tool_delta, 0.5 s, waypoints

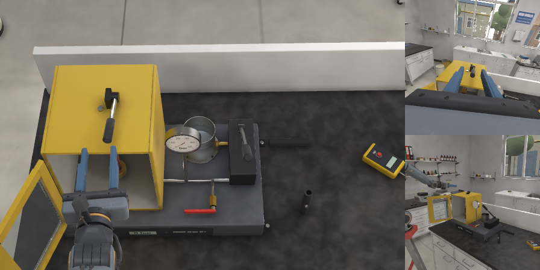R -244 1087 648, -8 17 98, 100 -1 8, 52. Camera 2469, -1 84 54, 100 2 0

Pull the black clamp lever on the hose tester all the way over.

done
